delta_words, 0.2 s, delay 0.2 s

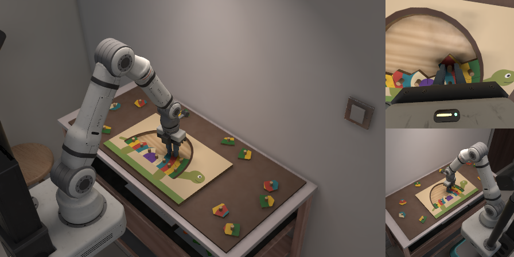R -117 1228 1331, 0 100 0, 82 0 -57, 21. Base. Camera 2068, -2 64 77, 100 3 0

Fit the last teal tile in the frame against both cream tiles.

R left 9 up 31 away 12 tipaway 0 open 5 B500500500
